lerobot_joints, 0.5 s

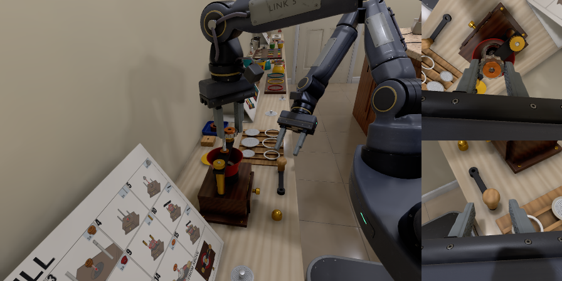R joints 62 28 48 136 37 18 -123, 358 -133 869, 31 70 -64, 91 -40 0, 50. L joints -53 41 -46 74 9 80 143, 496 55 1032, 0 0 -100, 76 65 0, 37. Torso joints 459. Base. Camera 394 531 1285, 26 -83 -50, -96 -25 -9
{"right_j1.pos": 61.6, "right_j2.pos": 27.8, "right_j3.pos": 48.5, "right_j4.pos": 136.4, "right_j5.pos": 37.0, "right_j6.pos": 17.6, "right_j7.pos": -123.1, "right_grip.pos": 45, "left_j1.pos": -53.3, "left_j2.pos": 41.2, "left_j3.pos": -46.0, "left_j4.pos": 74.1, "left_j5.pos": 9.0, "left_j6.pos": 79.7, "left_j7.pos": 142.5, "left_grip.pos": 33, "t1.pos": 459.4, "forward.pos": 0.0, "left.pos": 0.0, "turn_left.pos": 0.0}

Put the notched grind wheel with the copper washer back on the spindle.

{"right_j1.pos": 61.7, "right_j2.pos": 27.9, "right_j3.pos": 48.5, "right_j4.pos": 136.3, "right_j5.pos": 37.0, "right_j6.pos": 17.7, "right_j7.pos": -123.1, "right_grip.pos": 45, "left_j1.pos": -53.8, "left_j2.pos": 43.1, "left_j3.pos": -48.0, "left_j4.pos": 74.1, "left_j5.pos": 11.3, "left_j6.pos": 79.1, "left_j7.pos": 151.9, "left_grip.pos": 24, "t1.pos": 459.5, "forward.pos": -0.1, "left.pos": 0.0, "turn_left.pos": 0.0}
